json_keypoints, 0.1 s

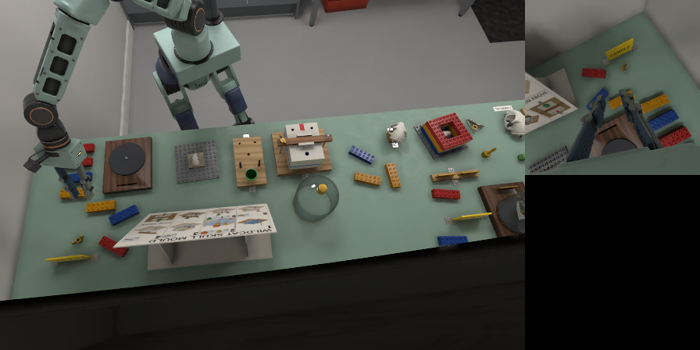R 376 -544 171, 37 -27 -89, -59 -81 0, 34. Base. Camera 879 -228 1028, -30 21 -93, 51 86 3
{"arm": {"points": [331.9, -511.8, 278.0, 392.2, -522.2, 171.3, 360.5, -565.9, 171.3]}, "base": [0.0, 0.0, 0.000]}

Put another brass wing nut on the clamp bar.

{"arm": {"points": [334.4, -515.9, 275.0, 394.6, -526.9, 168.3, 362.5, -570.3, 168.3]}}
